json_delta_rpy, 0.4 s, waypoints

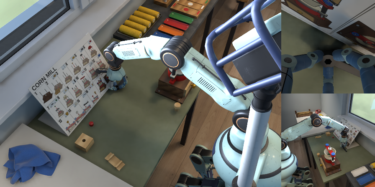R 619 -27 17, 0 0 -100, -1 -100 0, 17, tips 0 -17 145, 15 8 145, -14 8 146. Base. Camera 20 762 1190, 31 -54 -78, -86 -50 0

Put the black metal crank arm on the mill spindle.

{"arm": {"position": {"x": -0.5, "y": 0.9, "z": 13.1}, "thumb": {"thumb_x": 0.0, "thumb_y": 26.0, "thumb_z": -16.9}, "index": {"index_x": -32.4, "index_y": -17.2, "index_z": -26.0}, "middle": {"middle_x": 31.9, "middle_y": -19.4, "middle_z": -27.6}}}
